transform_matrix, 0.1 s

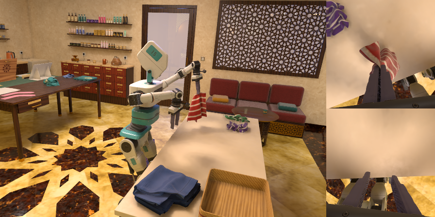R 376 -253 219, -6 18 -98, -25 -96 -16, 51. L 439 272 363, 19 0 -98, -25 -97 -5, 2. Base. Camera 805 -1822 857, -30 90 -30, 94 33 5
right matrix: 0.966 -0.250 -0.061 0.376 -0.236 -0.956 0.176 -0.253 -0.103 -0.155 -0.983 0.219; gripper: 0.051
left matrix: 0.949 -0.253 0.186 0.439 -0.258 -0.966 0.003 0.272 0.179 -0.051 -0.983 0.363; gripper: 0.002
base: 0.000 0.000 0.000

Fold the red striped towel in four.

right matrix: 0.926 -0.371 -0.073 0.383 -0.340 -0.902 0.266 -0.245 -0.164 -0.221 -0.961 0.213
left matrix: 0.917 -0.352 0.186 0.440 -0.360 -0.933 0.011 0.258 0.169 -0.077 -0.983 0.364; gripper: 0.003
